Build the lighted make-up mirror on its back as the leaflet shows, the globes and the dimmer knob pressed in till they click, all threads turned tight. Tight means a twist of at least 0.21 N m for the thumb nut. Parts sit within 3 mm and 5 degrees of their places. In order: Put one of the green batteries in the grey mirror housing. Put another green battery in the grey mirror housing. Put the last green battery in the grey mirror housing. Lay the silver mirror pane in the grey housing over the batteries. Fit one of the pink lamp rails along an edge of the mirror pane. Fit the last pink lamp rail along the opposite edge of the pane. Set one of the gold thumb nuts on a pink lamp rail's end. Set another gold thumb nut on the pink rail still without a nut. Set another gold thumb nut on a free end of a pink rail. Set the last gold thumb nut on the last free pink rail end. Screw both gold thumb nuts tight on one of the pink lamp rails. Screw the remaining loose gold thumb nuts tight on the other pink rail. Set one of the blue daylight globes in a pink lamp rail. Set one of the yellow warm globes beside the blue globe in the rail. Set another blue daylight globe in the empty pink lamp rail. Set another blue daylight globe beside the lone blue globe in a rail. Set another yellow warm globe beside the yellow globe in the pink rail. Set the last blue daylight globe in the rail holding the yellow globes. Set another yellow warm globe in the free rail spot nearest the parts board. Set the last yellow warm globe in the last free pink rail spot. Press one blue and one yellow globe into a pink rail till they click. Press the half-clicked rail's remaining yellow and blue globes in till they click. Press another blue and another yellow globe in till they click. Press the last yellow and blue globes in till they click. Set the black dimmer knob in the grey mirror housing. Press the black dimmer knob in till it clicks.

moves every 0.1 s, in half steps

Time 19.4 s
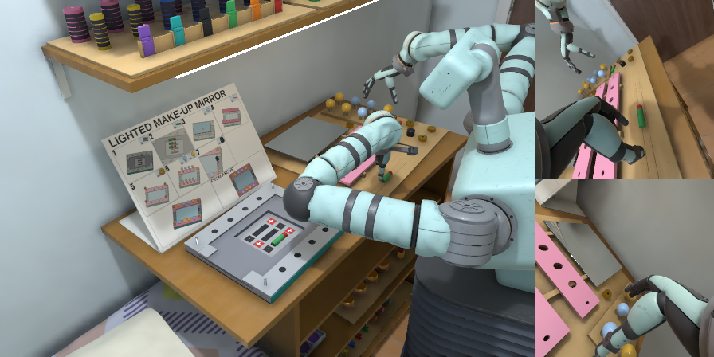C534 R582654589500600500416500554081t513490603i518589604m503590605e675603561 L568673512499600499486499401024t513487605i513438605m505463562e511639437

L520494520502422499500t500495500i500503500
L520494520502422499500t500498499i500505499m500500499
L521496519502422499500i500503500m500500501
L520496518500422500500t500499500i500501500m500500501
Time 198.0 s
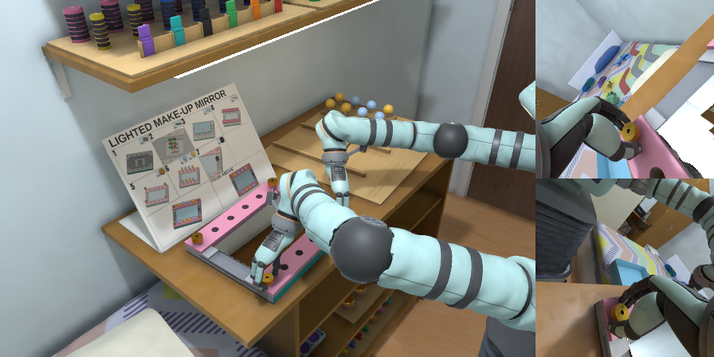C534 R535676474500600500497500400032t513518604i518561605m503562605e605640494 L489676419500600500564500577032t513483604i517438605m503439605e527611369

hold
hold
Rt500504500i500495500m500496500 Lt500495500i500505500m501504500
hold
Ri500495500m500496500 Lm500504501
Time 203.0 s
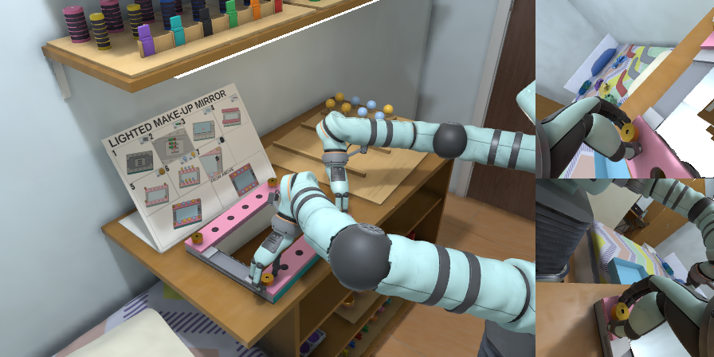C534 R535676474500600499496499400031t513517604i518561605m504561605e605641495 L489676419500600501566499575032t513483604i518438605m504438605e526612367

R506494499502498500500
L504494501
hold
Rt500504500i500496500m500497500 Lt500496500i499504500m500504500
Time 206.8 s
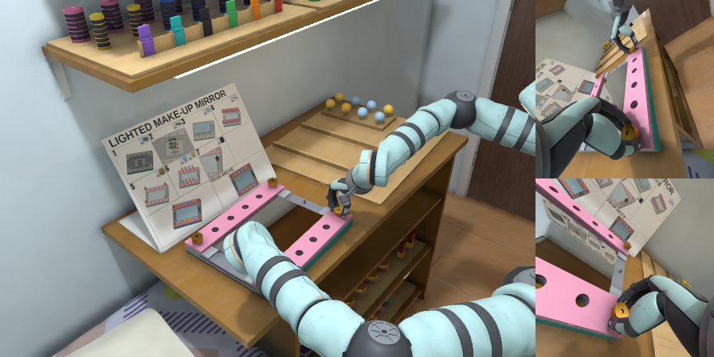C534 R534676474500600501453499588024t515522604i519557605m503559605e609621497 L489676419500600500489500401025t514479604i517442605m503443605e527627337

R505496503498410500500t499498500 L502496502500478500500t501503500m500497500
R502496502500448500500m500500499 L502496500500486500500
R502496500500484500500i500500499m500499500 L502496500
Lt499501500m500498500
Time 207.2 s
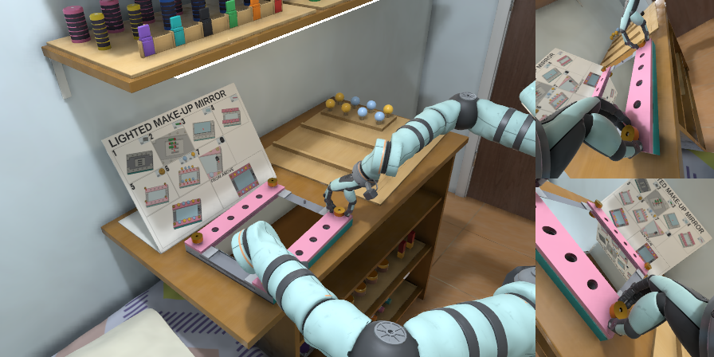C534 R535676474500600501416500555028t514520604i518559605m503561605e615627506 L489676419500600500502500400030t515482604i517439605m503440605e528626335

hold
Lt498501500
L504496501
L504496501
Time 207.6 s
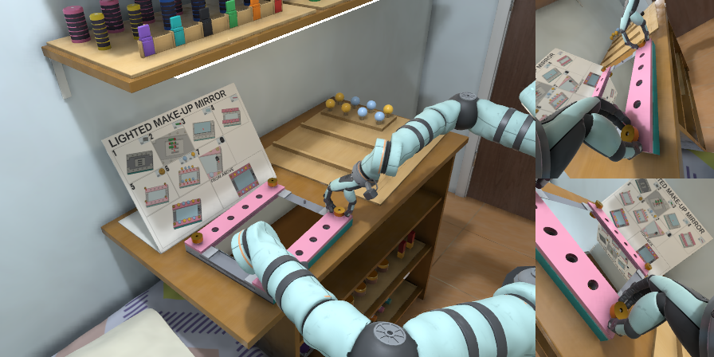C534 R534676474500600500416500555028t514520604i518560605m503561605e615627506 L489676419500600500502500400032t513483604i517439605m503438605e528626335

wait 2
Rt499503500i499498500m500497500 Lt500496500i500504500m500504500
Rt499504500i499497500m500495500 Lt500495500i500505500m500505500
hold
Rt500499500i500502500m500495500 Lt500496500i500505500m500505500
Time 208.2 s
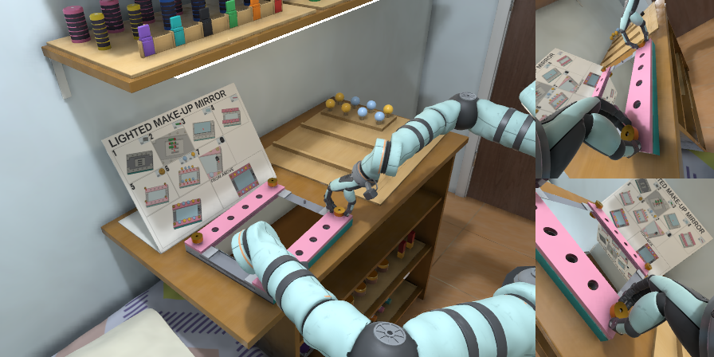C534 R534676474500600500416500555024t513522604i518559605m503557605e615627506 L489676419500600500502500400025t513480604i517443605m503442605e528626335

Rt500504499i500498500m500499500 Lt500499500i500501500m501500500
Rt501513497i500492499m501497499 Lt500491498i500506498m500503499
Rt501515496i500491498 Lt501482495i500510497m500505498
Rt501513496i500493498 Lt502479493i500512496m500506497
R502498500500506500500t501513496i499492498m500496498 L502494502500506500500
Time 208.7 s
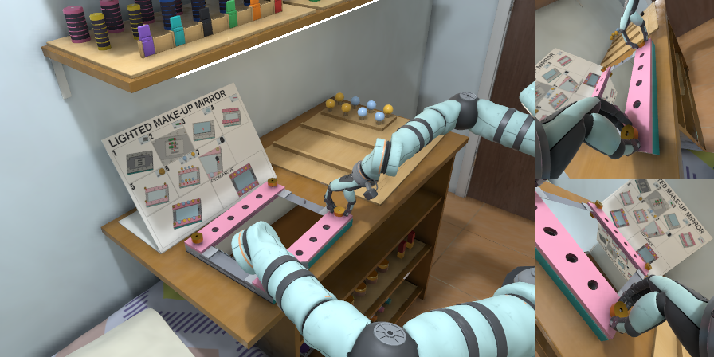C534 R535676474500600500416500555021t513523604i518558605m504556605e615627506 L489676419500600500502500400021t513478604i518445605m503444605e528626335

R502498500500524500500 L502494502500526500500t502479493i499513496m501508498e492502520
R504496499500542500500t501514496 L504496501500542500500
R504496501500550500500t503515496i500491498 L504496501500548500500
R504496501500550502500t505517495i500490497m500494498 L504494501500550502500
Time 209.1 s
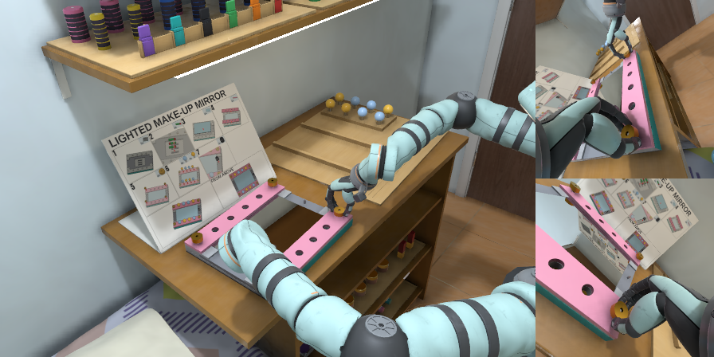C534 R534676474500600500434500575021t510524604i518558605m503556605e611624501 L489676419500600500475500403019t516477604i518445605m503445605e526628340

R504496499500550502500t506519494i499488497m500494498 L504496501500550502500t497480493m500506497
R502496500500544500500t507519494 L502496502500544500500
R502496500500524500500t509518494i498488496 L502496502500524500500
hold
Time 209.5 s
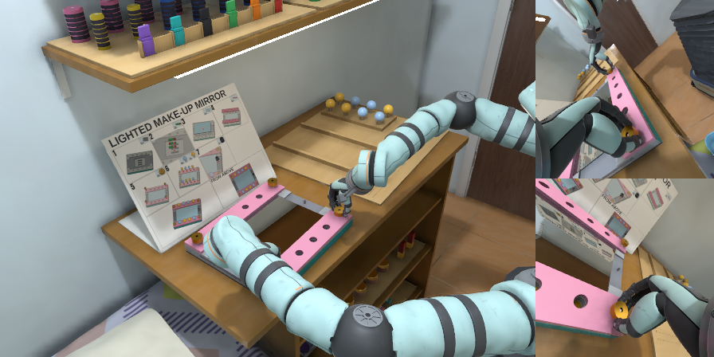C534 R534676474500600500459500591019t507525603i518558605m503556605e607620494 L489676419500600501448500415017t519476604i518446605m503446604e524630347

Lt493481494m501506498
Rt511518494
Rt507512497i500492498m500497499 Lt494487497i500507498m501504499
R502496500500496500500t501503500i500498500m500499500 L500496502500496500500t499497499i500502499m500501499e497512507
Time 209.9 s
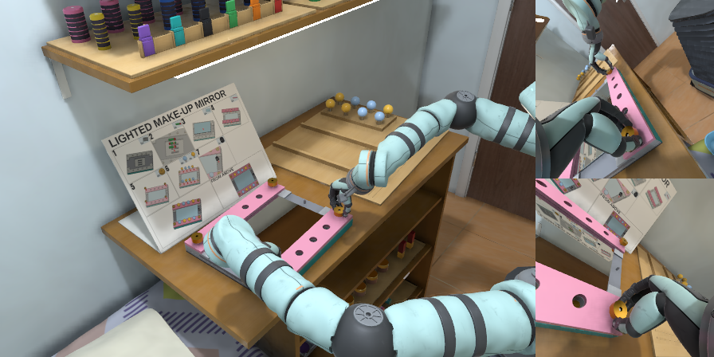C534 R535676474500600500459500591019t509525604i518558605m503555604e607620494 L490676419500600500447500415018t519476604i518447605m503446605e524630347

R502496500500490500500t499499500i500501500m500501500 L502496502500484500500t500501500i500499500m500499500e497516497
R500496500500478500500t499499500i500501500m500502500 L502496502498456500500i500498500m500498500
R502498500500468500500t500498500i500502500m500503500 L502496500498430500500t499501500i500498500m500498500
R504498499500464500500t501498500i500502500m500503500 L502496500500418500500t500502499i500498500m500497500
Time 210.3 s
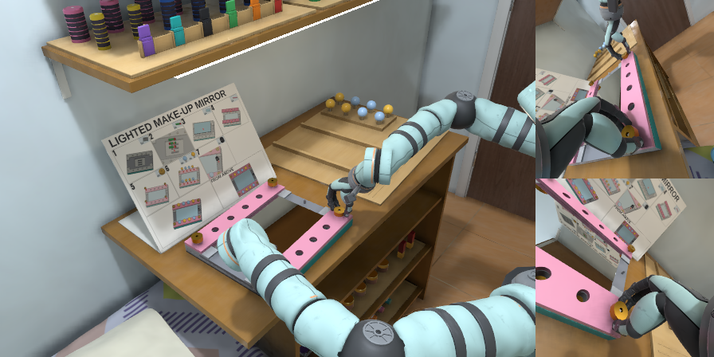C534 R535676474500600501442500582024t508522604i518560605m503557605e609622498 L489676419500600499484499401023t519479604i518444605m503443605e526630340

R504496499500460500500t501497500i500503500m500503500 L502496500502414500500t498504500i500495500m500495500
R502496502498458500500i500501500 L504496499502414502500t496504500i499494500m500495500
R502498502498464500500t501497500m500502500 L504494501500426502500t495503500m500497500
R502498502500480500500t503497500i500499500 L502494502502458500500t496501500i500498500
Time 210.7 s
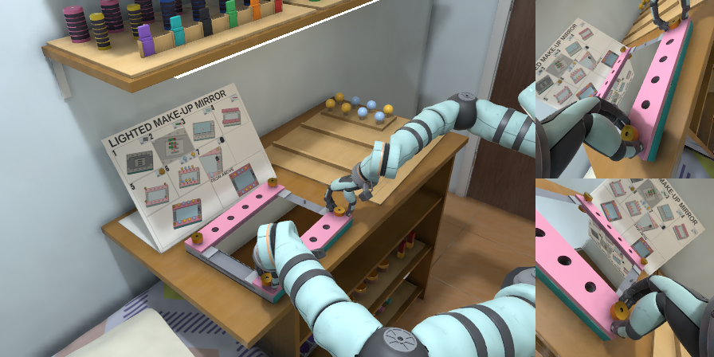C534 R535676474500600500422500563029t509519604i518562605m503560605e613626504 L490676420500600500541500409032t515483604i517438605m503438605e530624332

hold
Rt503499500m500501500 L502498500500498500500
L502496500t499500500
hold
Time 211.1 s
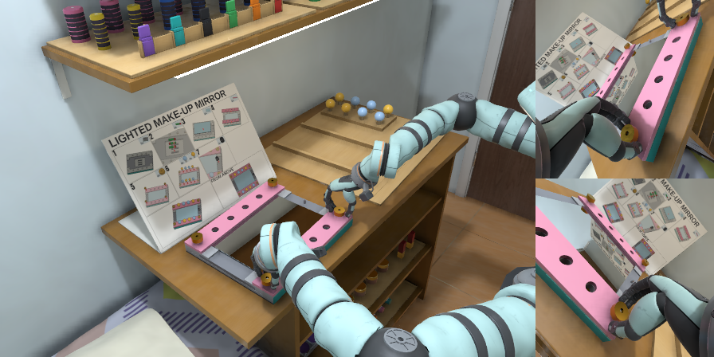C534 R534676474500600500421500562031t512518604i518561605m503561605e613627505 L489676419500600500543500410032t513483604i518438605m503438605e530624332

R504496501t501499500
Rt501500500 Lt500499500
Rt501504500i500496500m501496500 Lt500496500i500504500m501504500
hold
Ri500496500 Lt500496500i500504500m500504500
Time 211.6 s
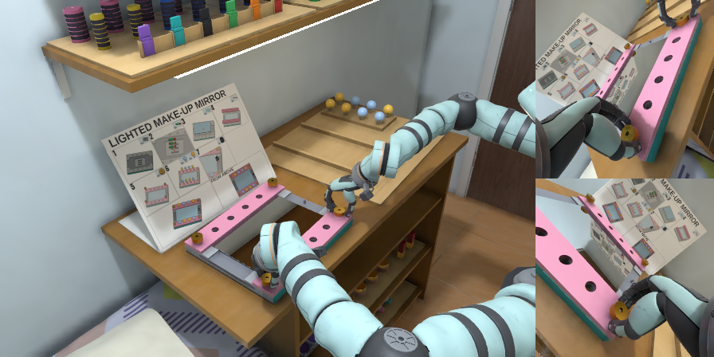C534 R534676474500600500422500562027t513520604i518559605m504559605e613627505 L489676419500600500543500410027t513480604i518441605m504441605e530624332

Rt500503500i500501500m500496500 Lt500497500i500504500m500504500
Rt500503500m500496500 Lt500497500i500504500m500504500
Rt500500501 Lt499502500i500504500m500499500
Rt500504499i500495499m500500499 Lt500496499i500502499m500501499
Rt501511497i499491498m500498499 Lt501487497i500506498m500504499
Rt502518494i499487497m500495498 Lt501482495i499510497m500506498
Rt501513496i499491498m500496499 Lt501486497i499508498
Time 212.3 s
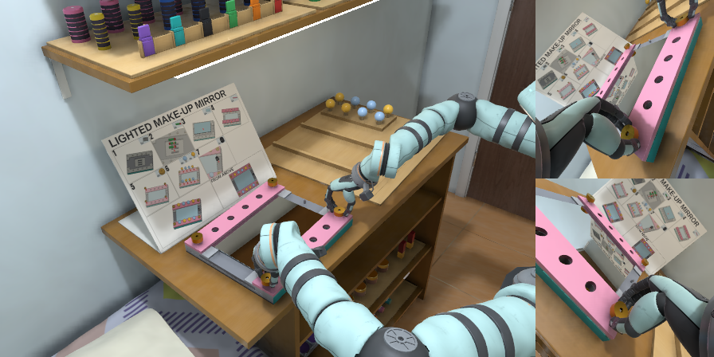C534 R535676474500600500422500562021t513523604i518558605m504556605e613627505 L489676419500600500543500410021t513477604i518444605m503443605e530624332

R504496499500514502500i500490498m500495499 L504496501500516500500t501487496i499509497m500506498
R504496499500536500500 L504496501500536500500
R502496500500548500500 L502498500500546500500
R504496499500548500500t503513496m500495498 L502496500500550500500t499487496i500509498
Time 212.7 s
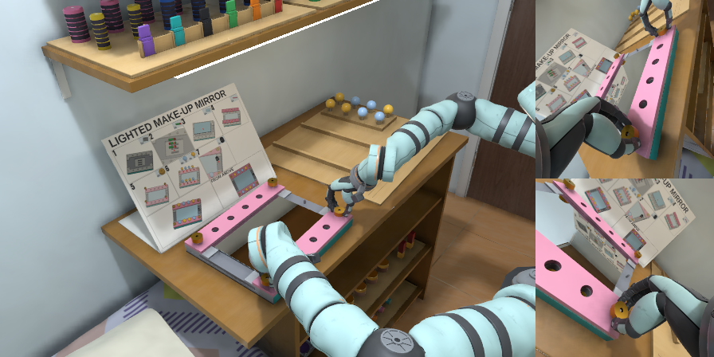C534 R534676474500600500437500578021t510523604i519557605m503556605e610624500 L489676419500600500522500402020t516477604i517444605m503444605e529626333

R504496501500550500500t505515496i499489497m500494498 L504496499500550502500
R504496501500550500500t507517495i498487496 L504496501500548502500t496487496m501504499e486512530
R504496499500534500500t508519494i498486496 L502496500500534500500t495484495i500509497m501505498
R502496498500514500500 L502496500500516500500t494482494i500510496m501506498
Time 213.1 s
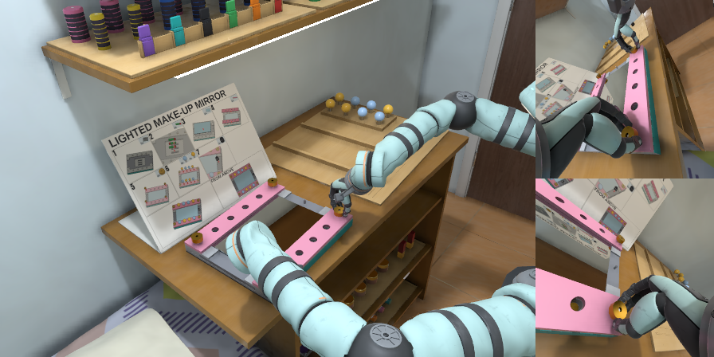C534 R535676474500600500466500594018t508525603i518557605m503553604e606620492 L490676419500600501489501401018t517476604i518447605m503444605e527628337

Rt509518494 Lt494481494i500510497
Ri499485495 Lm501507498
Rt509516495i499487496 Lt494484495i499508498m501506498
R500496500500496500500t504507498i499494498m500499499 L498498502498496500500t497493498i499503499m500503499
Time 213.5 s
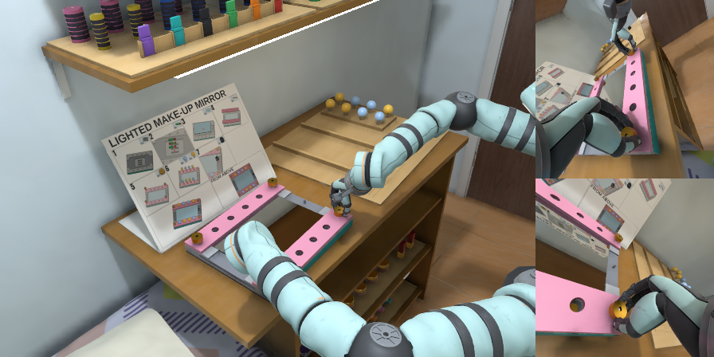C534 R535676474500600500468500595018t508525603i518557605m503553604e605620491 L490676419500600501487501401016t517475604i519448604m504444605e527629337

R500496500500492500500t500499500i499500500m500501500 L498498502498492500500t500501500i500499500m499500500
R500496498500470500500t500499500i500501500 L500498500500490500500t500501500i500498500m500499500
R500496498498438500500t500498500i500502500m500502500 L500498500500488502500t500501500i500498500m500498500
R502498498498418500500t501498500i500502500m500502500 L502496500498484502500t499502500i500498500m500497500
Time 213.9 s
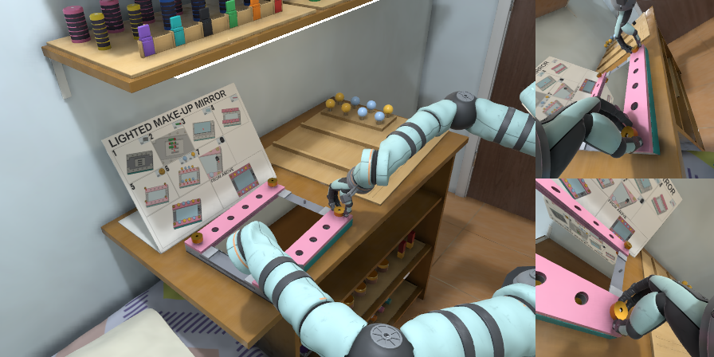C534 R534676474500600500445500584023t508523603i518559605m503556605e609622497 L490676420500600501494501400021t518478604i518446605m503443605e528628336

R502498500500414500500t501497500i500504500m500503500 L504496501498480500500t499503500i500497500m500496500
R502496500500438502500t500497500i500503500m500503500 L504496501500484500500t499503500i500497500
Rt500498500i500501500 L504496499m500499500
Lt498502500i500498500m500499500
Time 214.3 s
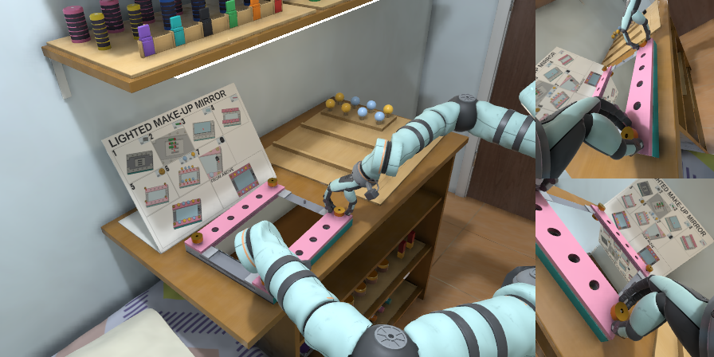C534 R534676474500600501415499552029t508520603i518563605m503559605e615629506 L490676420500600500504500400027t517481604i518443605m503439605e528627335

R502496500500500500500t502498501m500502500 Lt497502500i500497500
Rt503498501 Lt497502500
Rt504500501i500499500m501500501 Lt497499500i499499501m500501500
Rt503505501i500495500m501496501 Lt498495500i499503501m500505500
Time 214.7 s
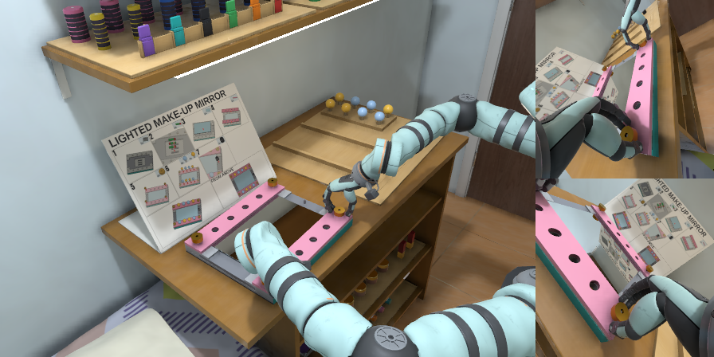C534 R534676474500600501415499552031t510518604i518562605m503561605e615629506 L490676419500600500504500400030t515482604i518440605m503439605e528627335

Rt502505500
Rt501505500i500495500m500494500 Li500505500m500505500
Rt501502500i500494500m500495500 Lt499500500
Rt501507499i499496499m500497499 Lt500494499i500505499m500502499
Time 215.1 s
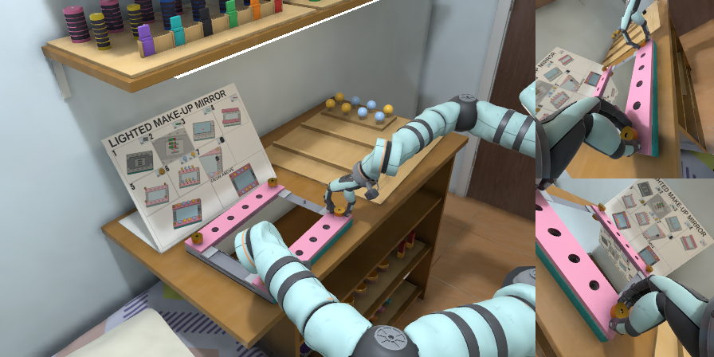C534 R534676474500600501415499552023t512521605i518557606m503556606e615629506 L490676420500600500504500400023t513480605i518445605m503443606e528627335

Rt502515495i499491497m500496497 Lt500488497i500507498m500503499
Rt502523492i499487495m500493496 Lt501484496i500508497m500504498
hold
R504496501498512500500i499486496m500492498 L502496500500516500500t500485496i499508498m501506498
R502496502498530500500 L502496500500536500500
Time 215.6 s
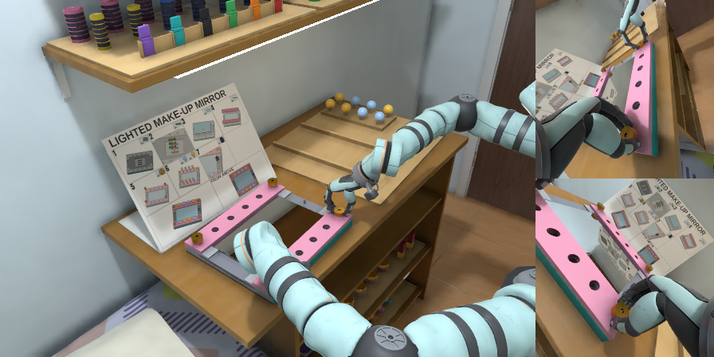C534 R534676473500600500417500555020t512524604i518557605m503556605e615628506 L490676419500600500499500400019t514477604i518447605m503443605e528627335

R502496502500540500500 L502496500500546500500t500484495i499509497m501507498
R502496502502544500500 L502496498500550500500t499483494i499511496m500507498
R503496503502544500500 L502496500500550500500t497481493i500513495m500508497
R503496503500542500500t507521493m501491497 L500496500500550502500
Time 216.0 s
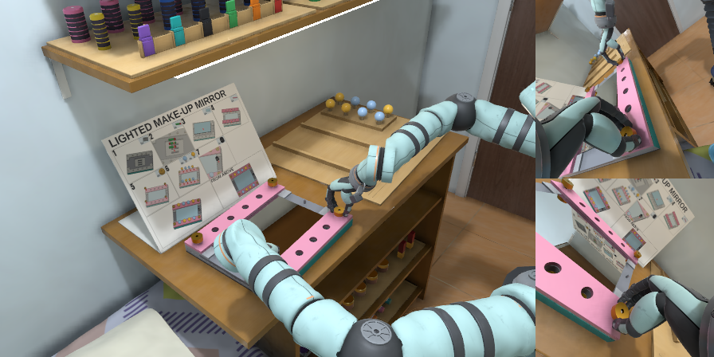C534 R534676474500600500438500579020t508524604i518556605m503556606e610624499 L490676419500600500463500407016t518474604i518448605m503444605e525631342

R502496502500530500500 L500496500500536502500t494483494m501508497
Lm501508497
Rt510521493m501494497 L500494502
Lt491484494i499510497
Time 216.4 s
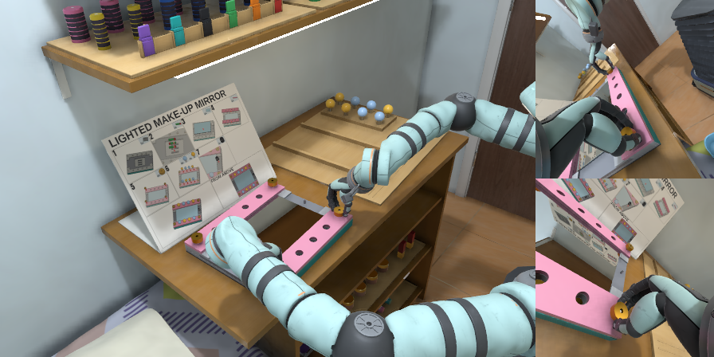C534 R534676474500600500449500586019t508524604i518556605m504555605e608623496 L490676419500600500449500414014t519474604i519449604m504444605e524633345

hold
Rt511521493
hold
R500496500 Lt490484494
R498496500t512522492i499486495
hold
Lt491484494i499505498m500509497
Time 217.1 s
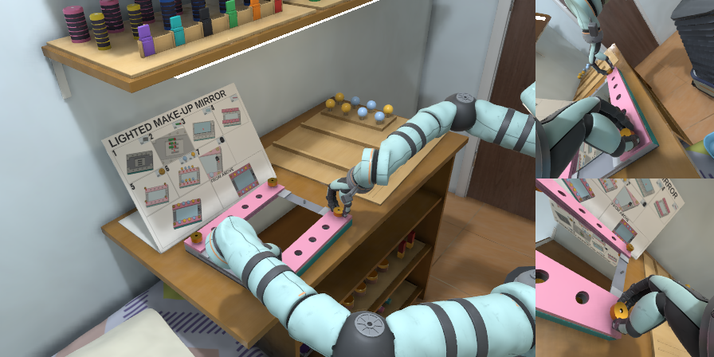C534 R534676474500600500449500586019t508524604i518556605m504555605e608623496 L490676418500600500449500414012t516473603i518453604m504444605e524633346

hold
Li499501499
hold
Rt512522492m499494498 Lm501510496
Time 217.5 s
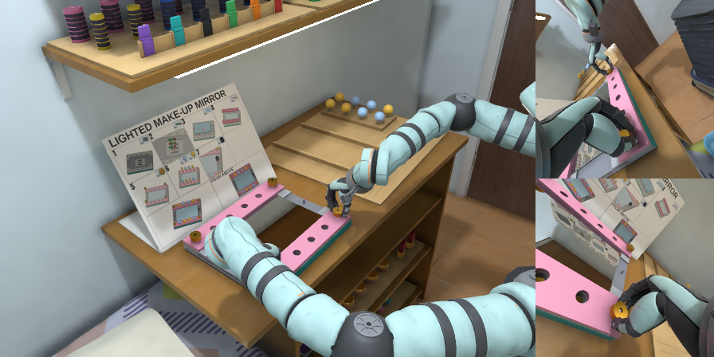C534 R534676474500600500449500586019t509524604i519556605m504555605e608623496 L490676418500600500449500414010t513472603i517455602m503444605e524633346

hold
Lt496484494i500502500m501513496
Lt496486495i500505499m501511497
L503494503500498500500t498494498i500502499m500505498
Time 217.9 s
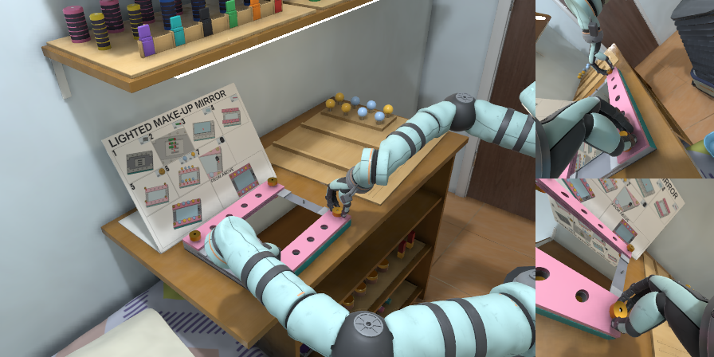C534 R534676474500600500448500586019t511524604i519557605m503554604e608623496 L490676419500600500449500414005t513469603i517457602m504446605e524633346

Rt512522492i498484495m501497499 L501496504500494500500t500502500i500498500m499498500
L503496503500478500500t500504501i500496501m499496500
L505496503500454500500t500504500i500495501m500496500
L504496501500438500500t500503500i500496501m500496500e514480460
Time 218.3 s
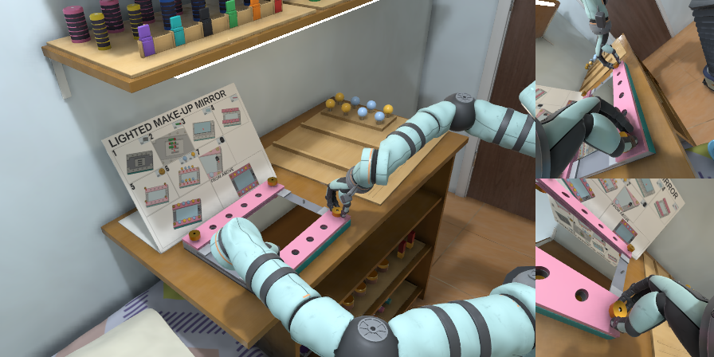C534 R534676474500600500448500586019t512524604i519557605m503553604e608623496 L490676419500600500466500406011t513473603i517455602m503443605e525631341

L504496501500432500500t500506500i500493501m500496500
L504494501500448500500t500508501i500489502m500494500
L504494499502478502500t500508501i500489502m500495500
Li500491502m500496500
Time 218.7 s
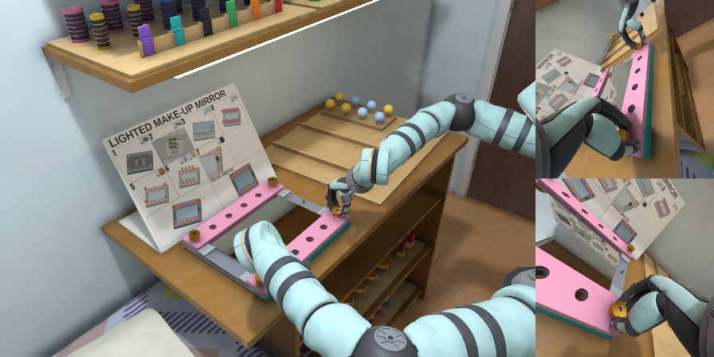C534 R534676474500600500448500586019t512524604i519557605m503553604e608623496 L490676419500600500502500400026t512480604i517444604m503437605e528627334

L502496502500500500500m500500501
Lm500502500
Li500498500
L504496499
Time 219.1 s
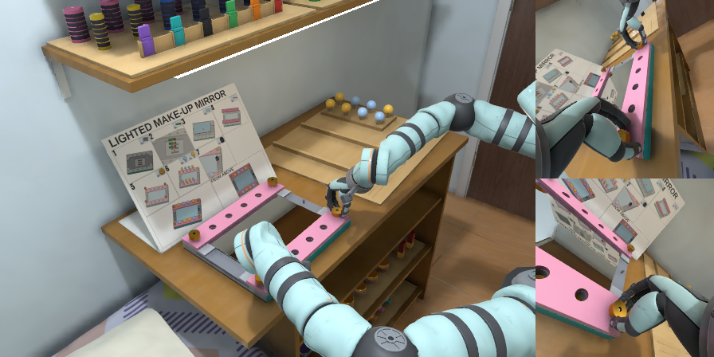C534 R534676474500600500448500586019t512524604i519557605m503553604e608623496 L490676419500600500502500400031t512482604i517439605m503437605e528627335

hold
hold
R504486501 L502486502
R504474501 L502476500
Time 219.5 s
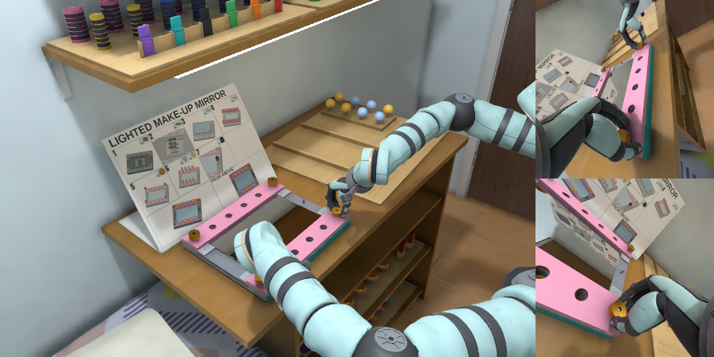C534 R534676474500600500448500586019t513524604i519558606m503553604e608623496 L490675419500600500502500400032t512483604i517438605m503438605e528627335

R502466502 L504470499
R502460500t507522492m500498500 L506466499
R502466498t497513495i500491497m500495499 L504468499
R502472500t493486505i501507503m500502502 L502472502
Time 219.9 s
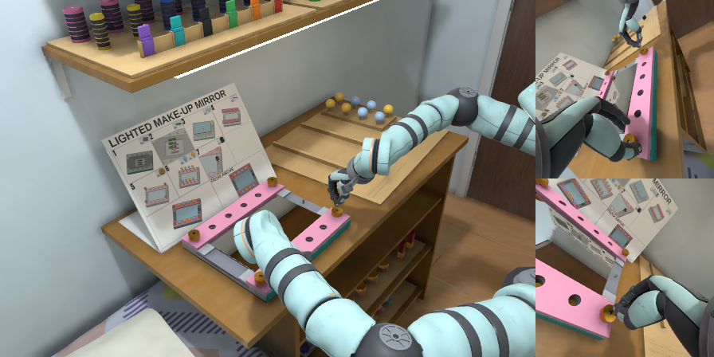C534 R534669474500600500449500586000t521539600i517546603m503550604e608619496 L490669419500600500502500400032t512483604i517438605m503438605e529625334

R502482502t493486505m500503501 L502482502
Rt494488504
R504496499
L502496500
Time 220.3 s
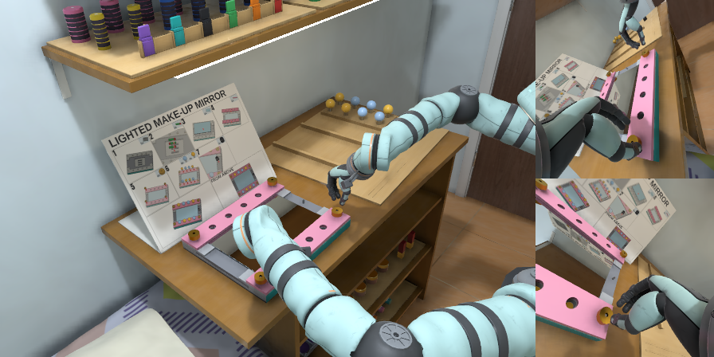C534 R534667474500600500449500586013t514527604i518552605m503553605e608618496 L490667419500600500502500400032t512483604i517438605m503438605e529625335

hold
Rt500499500
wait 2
R504496501500498500500 L502496502
hold
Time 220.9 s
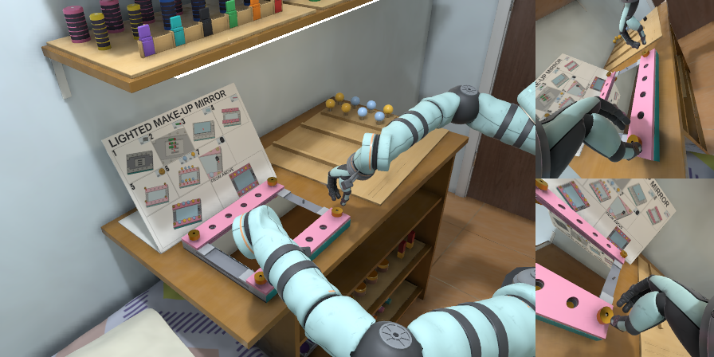C534 R534667474500600500448500586015t512525604i518553605m503553605e609618496 L490667419500600500502500400032t512483604i517438605m503438605e529625335

hold
R502498500
hold
Rt500497500i500504500m500503500 Lt500503500i500498500m500498500
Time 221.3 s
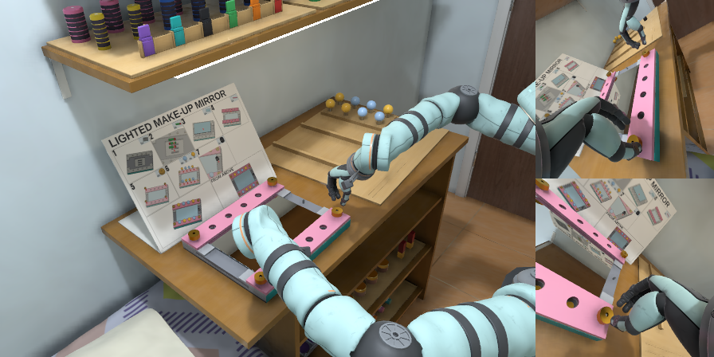C534 R534667474500600500448500586015t512525604i518553605m503553605e608618496 L490667419500600500502500400032t512483604i517438605m503438605e529625335

Rt500491500i500509500m500509500
Rt500490500i500511500m500510500
Rm500508500
hold
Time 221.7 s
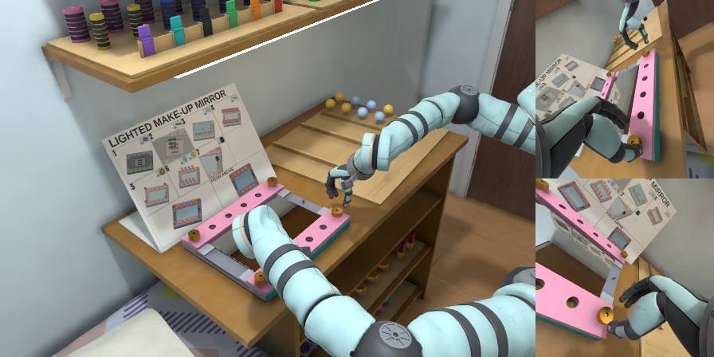C534 R534667474500600500448500586035t512516604i518564605m503563605e608618496 L490667419500600500502500400037t512485604i517436605m503436605e529625335

hold
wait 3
R506502499500502500500 L502502500
R508506498 L502506500
R506504501 L502504502
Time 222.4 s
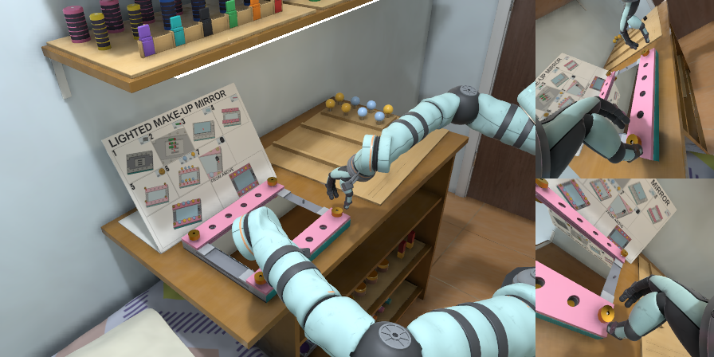C534 R534668474500600500449500586036t512515604i518564605m503564605e608618496 L490668419500600500502500400037t512485604i517436605m503436605e529625335

hold
hold
hold
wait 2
R502500500498500502500 L500498500
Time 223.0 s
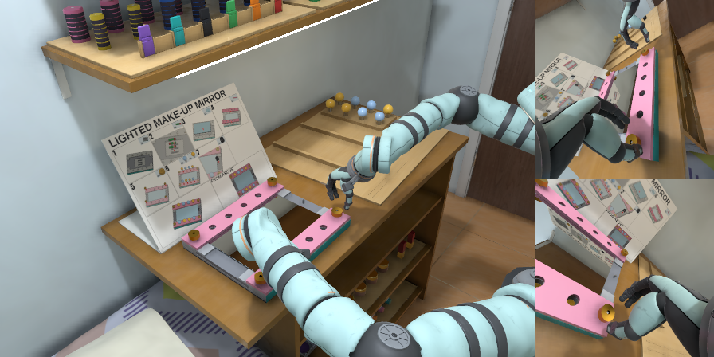C534 R534668474500600500449500586036t512515604i518564605m503564605e608618496 L490668419500600500502500400037t512485604i517436605m503436605e528625335

R497512497 L488510503
R493526495 L481524506498500500500
R493530497500502500500 L487530505
R500526500 L497526503
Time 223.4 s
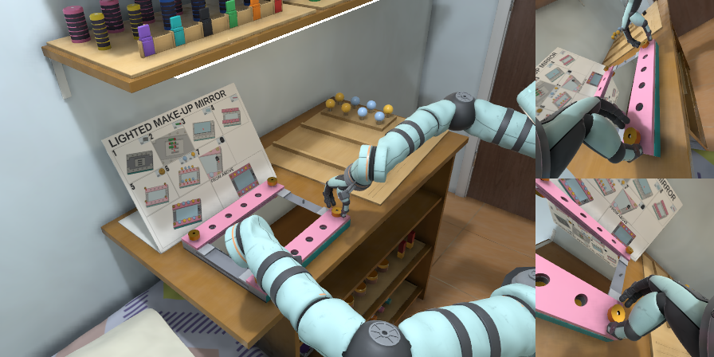C534 R532675473500600500450500586036t512515604i518564605m503564605e607622495 L486674420500600499502499400037t512485604i517436605m503436605e527628338

R504514499 L502514500
hold
hold
hold
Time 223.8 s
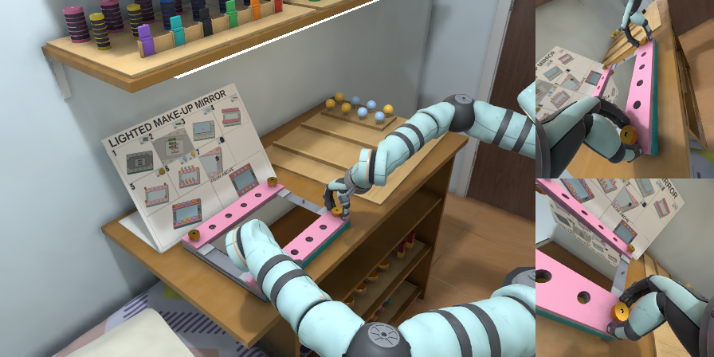C534 R533676473500600500450500586036t512515604i518564605m503564605e607623495 L486676420500600500502500400037t512485604i517436605m503436605e527629337

R502498502 L502498502
hold
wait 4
R504496501
hold
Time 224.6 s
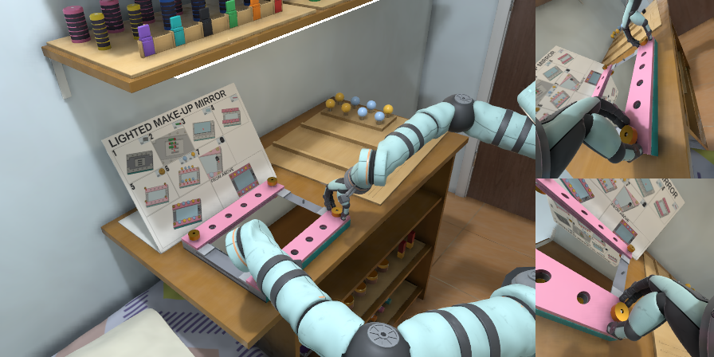C534 R533676473500600500450500586036t512515604i518564605m503564605e607623495 L486676421500600500502500400037t512485604i517436605m503436605e527629338

R504496499
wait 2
Lt500497500i500502500m500502500
Lt500491500i500508500m500508500
Lt501498500i500502500m500501500
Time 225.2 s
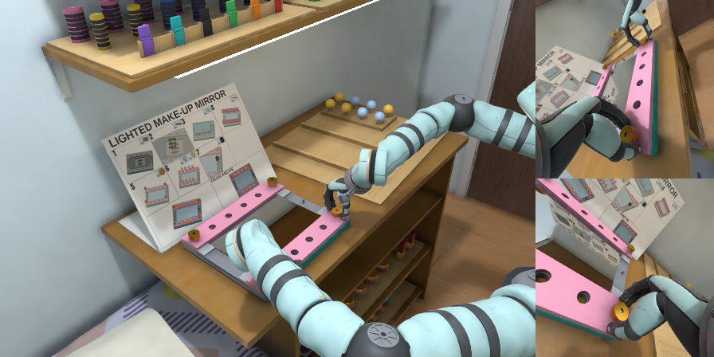C534 R533676473500600500450500586036t512515604i518564605m503564605e607623495 L486676421500600500502500400028t512481604i517440605m503440605e527629338

Lt501492499i500505499m500502499
Lt500498500i500503500m500503500
Li500504500
Lt500503501i500503501
Lt500499500i500501500m500500499
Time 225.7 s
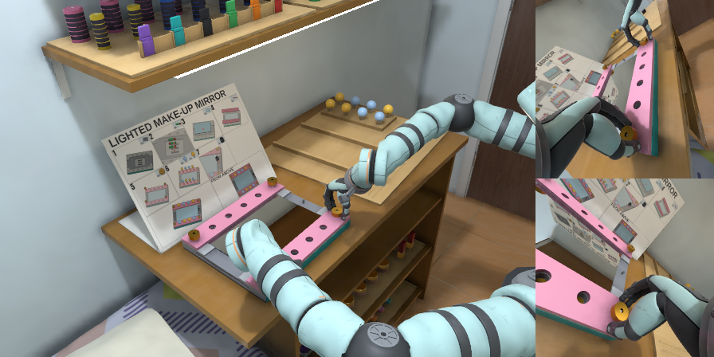C534 R533676473500600500450500586036t512515604i518564605m503564605e607623495 L486676421500600500502500400024t513480604i517444605m503442605e527629338

Lt501490498i500505499m500502499
Lt501482495i500510496m500505498
L504496499500504500500t501483495
L504496499500526500500m500506498
L503496497500548500500t501484495i499511497m501508498
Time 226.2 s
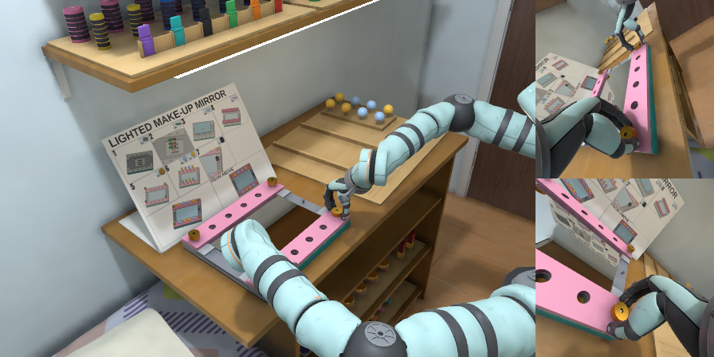C534 R533676473500600500450500586036t512515604i518564605m503564605e607623495 L487676420500600499488499401019t514476604i518446604m503442605e526630339

L502496498500556500500t500484495m501508498
L502496498500554500500t499483495i499512497
L502496500500534500500t497483494i500512496
Lt496484494m500508497
